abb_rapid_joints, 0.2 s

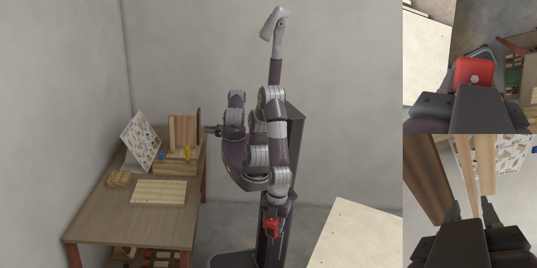R joints 110 68 61 21 -91 -90 -149, 123 -655 938, 94 -34 0, 34 94 2, 46. L joints 85 3 21 123 1 32 -35, 86 469 1079, 1 1 -100, 77 -64 0, 46. Torso joints 799. Base. Camera 498 1293 1908, -16 -88 -45, -98 18 0
T_ROB_R: MoveAbsJ [110.5,68.0,60.8,20.8,-90.5,-90.1,-148.7], vmax, fine, tool0;
T_ROB_R: g_MoveTo 46.1;
T_ROB_L: MoveAbsJ [84.7,3.0,21.3,123.1,0.5,32.1,-34.7], vmax, fine, tool0;
T_ROB_L: g_MoveTo 45.8;
Set_torso [799.1];
Set_base [0.0,0.0,0.0];

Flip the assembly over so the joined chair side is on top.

T_ROB_R: MoveAbsJ [109.0,81.9,50.4,15.0,-91.4,-90.7,-147.7], vmax, fine, tool0;
T_ROB_L: MoveAbsJ [84.7,2.9,21.2,123.2,0.6,32.1,-34.8], vmax, fine, tool0;
T_ROB_L: g_MoveTo 35.8;
Set_base [0.0,-0.1,0.0];
